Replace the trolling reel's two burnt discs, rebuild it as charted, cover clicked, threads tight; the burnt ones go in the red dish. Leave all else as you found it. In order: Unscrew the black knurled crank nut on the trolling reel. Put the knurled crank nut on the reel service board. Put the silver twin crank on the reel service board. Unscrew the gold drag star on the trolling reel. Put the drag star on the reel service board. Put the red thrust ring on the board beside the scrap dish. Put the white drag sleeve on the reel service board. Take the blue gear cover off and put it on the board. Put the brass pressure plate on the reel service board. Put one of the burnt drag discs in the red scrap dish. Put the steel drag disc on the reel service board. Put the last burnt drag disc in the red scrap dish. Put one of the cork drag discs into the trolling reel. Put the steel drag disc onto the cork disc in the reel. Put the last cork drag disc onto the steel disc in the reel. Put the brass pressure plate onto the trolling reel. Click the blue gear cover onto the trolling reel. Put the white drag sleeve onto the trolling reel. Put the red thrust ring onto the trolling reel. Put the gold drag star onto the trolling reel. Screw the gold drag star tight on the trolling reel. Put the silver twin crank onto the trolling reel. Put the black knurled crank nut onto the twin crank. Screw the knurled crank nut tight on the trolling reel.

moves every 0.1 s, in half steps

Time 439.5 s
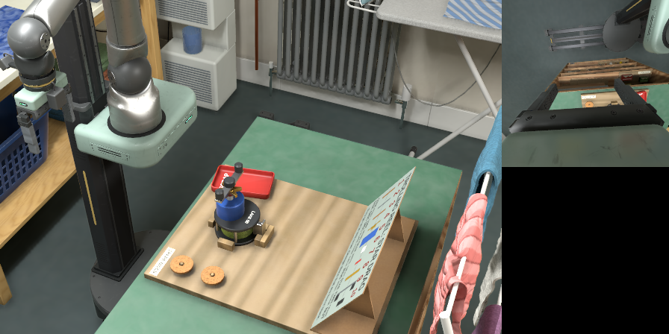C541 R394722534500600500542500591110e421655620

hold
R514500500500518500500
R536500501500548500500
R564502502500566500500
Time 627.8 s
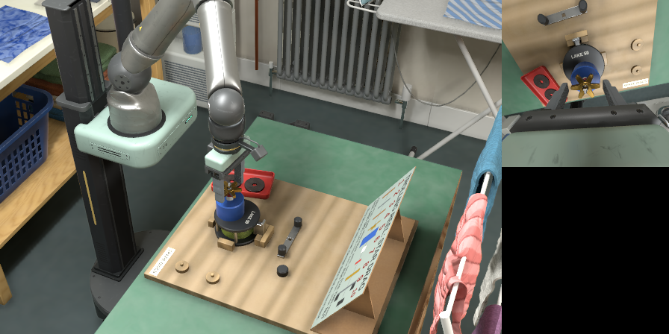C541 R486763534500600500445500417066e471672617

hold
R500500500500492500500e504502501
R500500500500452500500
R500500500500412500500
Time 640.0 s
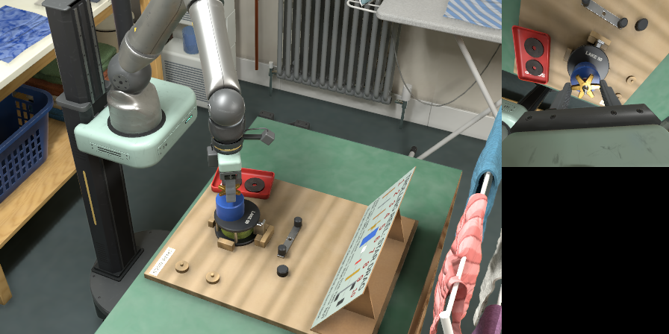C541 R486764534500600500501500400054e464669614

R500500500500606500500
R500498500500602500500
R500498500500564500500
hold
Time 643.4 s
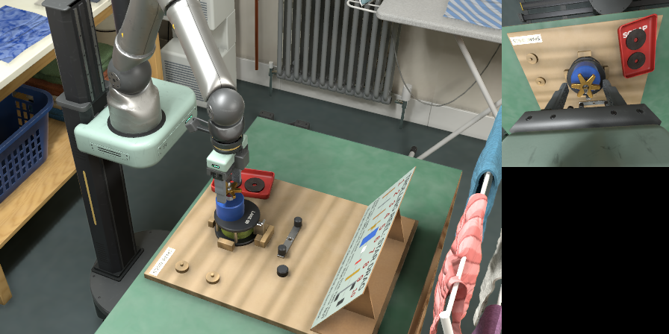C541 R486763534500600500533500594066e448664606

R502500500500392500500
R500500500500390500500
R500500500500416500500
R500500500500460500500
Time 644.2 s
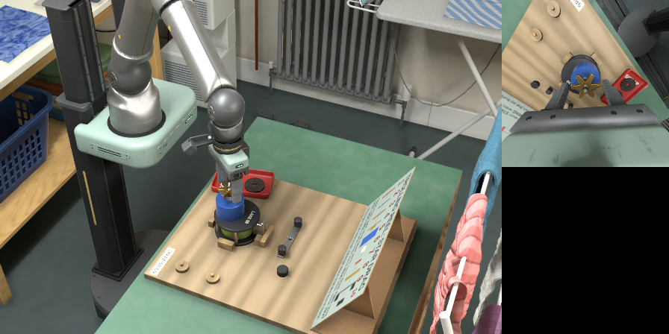C541 R486763534500600500455500589061e445664603

R500500500500500500460
R500500500500500500490
R500500500500500500490
R500500500500500500490
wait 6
R500502500
hold
hold
R500502500500548500500
R500502500500594500500
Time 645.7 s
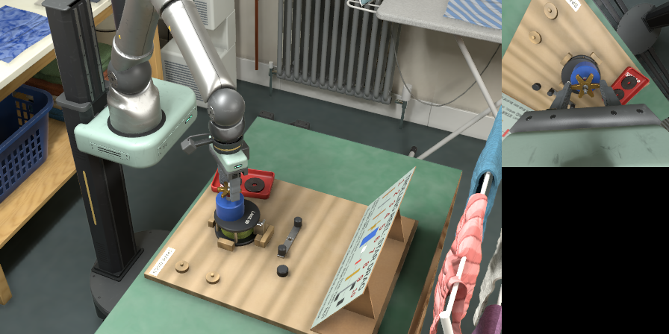C541 R486763534500600500469500595054e445664604

R500502500500608500500
R500502500500608500500
R500502500500608500500
R500502500500610500500
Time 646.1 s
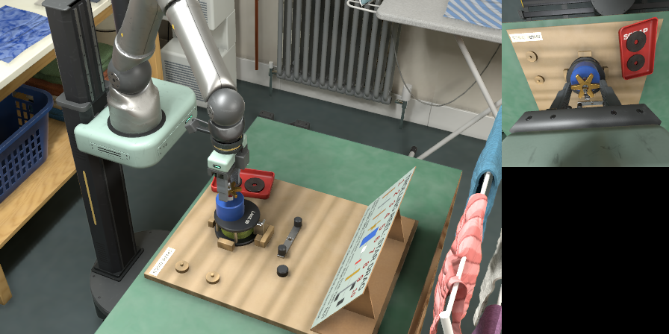C541 R486763534500600500549500587054e448664606

R500502500500610500500
R500502500500610500500
R500502500500610500500e526506514
R500502500500604500500
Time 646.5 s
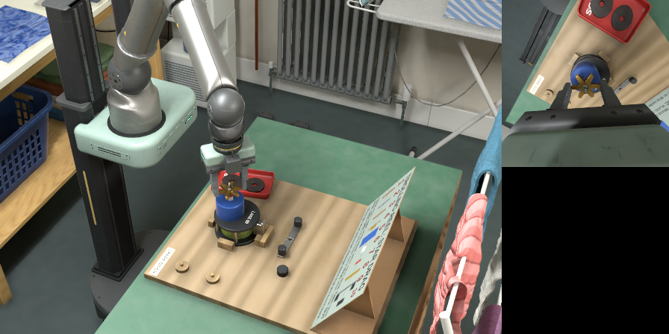C541 R486763534500600500597500523054e453665609

R500500500500472500500
hold
hold
hold
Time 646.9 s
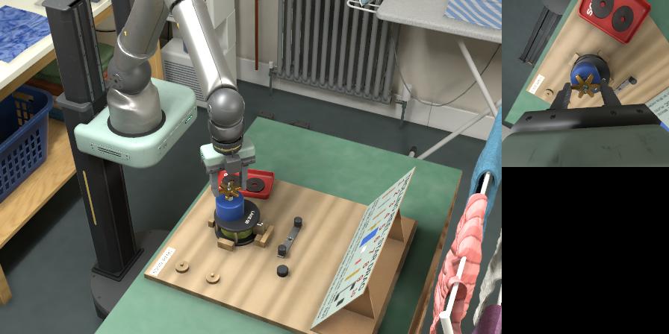C541 R486763534500600500594500534054e452665608

hold
R500500500500536500500
R500500500500570500500
R500500500500554500500
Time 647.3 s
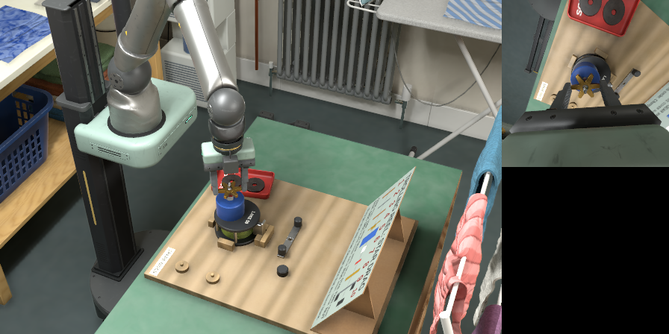C541 R486763534500600500600500510054e454665609

hold
hold
hold
R499500496500504500512
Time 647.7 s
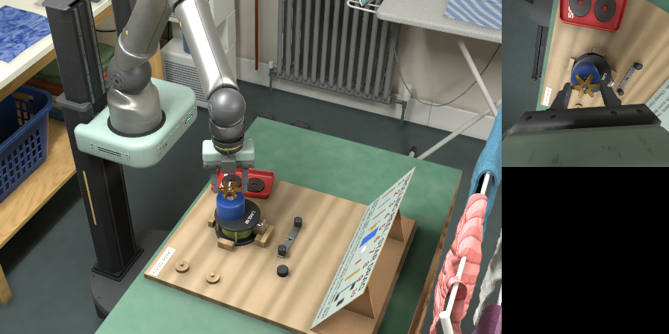C541 R487763535500600500600500502054e454665609

hold
R498500498
hold
hold
hold
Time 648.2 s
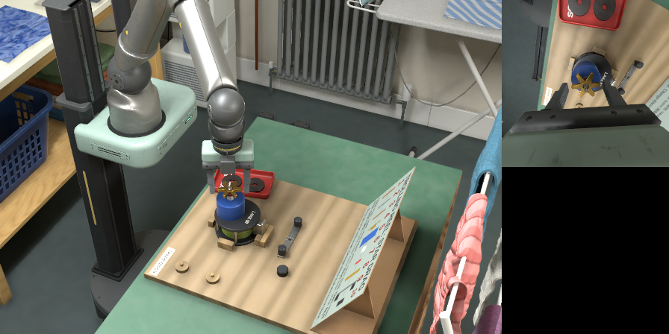C541 R486763534500600500600500500066e454665609

R500478500
R502454500500502500500
R510442497500508500500
R527446491500512500462
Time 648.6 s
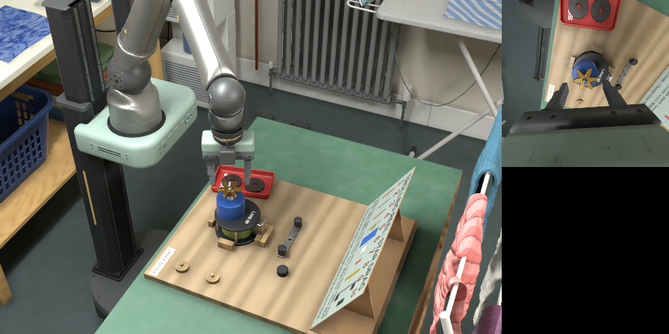C541 R487755534500600500600500498066e452664611

R555474483500516500500
R578508476500518500500
R588538473500518500500
R584554473500520500500
